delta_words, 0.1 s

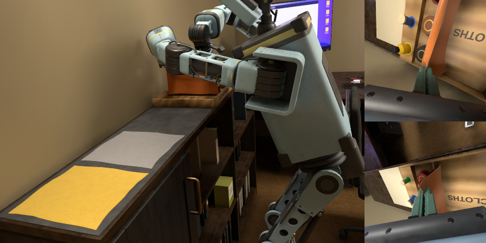R 97 299 1525, 19 86 47, -31 51 -80, 2. L -76 299 1593, 18 86 47, -31 50 -81, 2. Base. Camera 429, -3 33 94, 100 10 0

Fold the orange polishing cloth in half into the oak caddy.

R down 11 near 2 close 2 L left 1 down 12 near 2 tipaway 0 close 2
